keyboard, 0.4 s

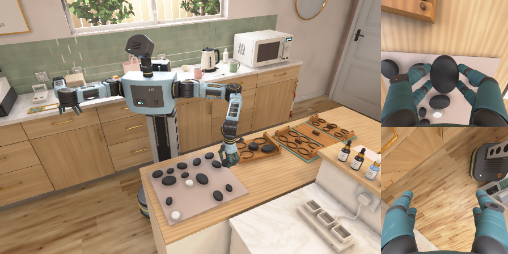R -862 735 1389, 0 100 0, 99 0 -15, 112, tips 19 -66 131, 19 66 131, -19 66 131, -19 -66 131. L 171 829 933, 0 100 -1, 46 -1 -89, 45, tips 18 30 130, 19 -31 131, -19 -30 131, -19 30 131. Base. Camera 916, -2 54 84, 100 4 0

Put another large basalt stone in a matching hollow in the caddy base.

L> d75 r10 w74 e7 x15
